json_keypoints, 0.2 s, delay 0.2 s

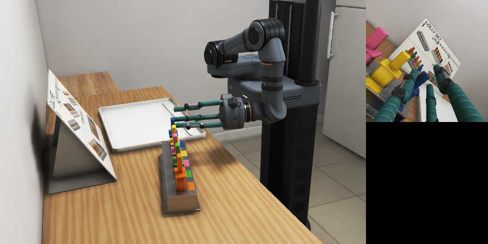R 465 261 144, 97 -23 -1, 2 1 100, 42. Base. Camera 771 1317 568, -27 -89 -37, -95 30 -4
{"arm": {"points": [348.3, 288.0, 145.6, 464.6, 260.7, 113.0, 465.7, 261.2, 174.6]}, "base": [0.0, 0.0, 0.000]}

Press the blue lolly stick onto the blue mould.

{"arm": {"points": [298.3, 299.0, 191.0, 414.5, 271.6, 149.3, 416.0, 272.3, 228.9]}, "base": [0.0, 0.1, 0.000]}
